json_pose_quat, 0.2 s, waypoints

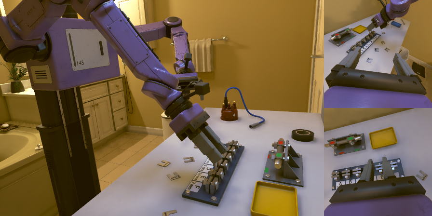R 682 -194 80, 67 -1 -75, -2 -100 0, 27. L 507 42 155, 39 -84 -37, -91 -42 -1, 94. Camera 827 -672 328, -49 83 -26, 87 49 -9
{"right": {"position": [0.682, -0.194, 0.080], "rotation": [0.002, 0.934, -0.011, 0.357], "gripper": 0.027}, "left": {"position": [0.507, 0.042, 0.155], "rotation": [0.300, 0.697, -0.448, 0.472], "gripper": 0.094}}

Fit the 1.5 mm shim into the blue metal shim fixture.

{"right": {"position": [0.682, -0.193, 0.074], "gripper": 0.000}, "left": {"position": [0.507, 0.041, 0.155]}}
